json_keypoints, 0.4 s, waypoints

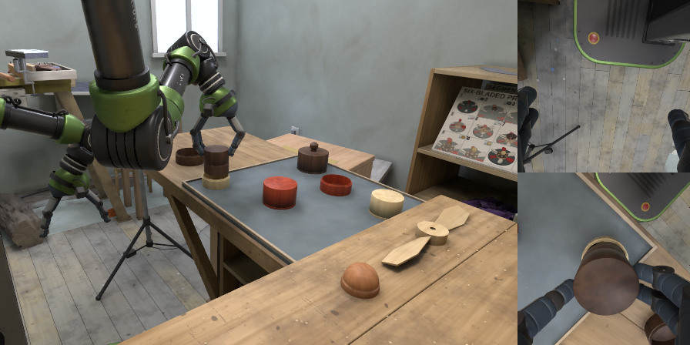R 405 26 903, -1 1 -100, -72 70 2, 53, tips 0 -34 144, 12 36 146, -12 36 146. L 101 222 699, 0 0 -100, -100 0 0, 126, tips 0 75 145, 12 -74 147, -12 -74 147. Base. Camera -68 -714 1196, 59 72 -37, 78 -62 4
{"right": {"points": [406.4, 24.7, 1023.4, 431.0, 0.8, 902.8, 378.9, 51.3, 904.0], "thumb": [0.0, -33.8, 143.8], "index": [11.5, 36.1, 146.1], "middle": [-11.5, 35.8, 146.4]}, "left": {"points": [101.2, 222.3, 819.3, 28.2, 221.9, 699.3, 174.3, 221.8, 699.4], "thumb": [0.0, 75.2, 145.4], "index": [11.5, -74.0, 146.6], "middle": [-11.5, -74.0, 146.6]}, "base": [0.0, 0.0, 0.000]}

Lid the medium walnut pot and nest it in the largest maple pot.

{"right": {"points": [406.3, 24.0, 1019.4, 426.0, 5.7, 898.8, 383.9, 46.4, 900.0], "thumb": [0.0, -1.5, 133.2], "index": [11.5, 7.2, 138.4], "middle": [-11.5, 6.9, 138.6]}, "left": {"points": [101.1, 221.8, 820.1, 28.1, 221.4, 700.1, 174.2, 221.4, 700.1], "index": [11.5, -74.1, 146.5], "middle": [-11.5, -74.1, 146.5]}, "base": [0.5, -0.3, 0.000]}
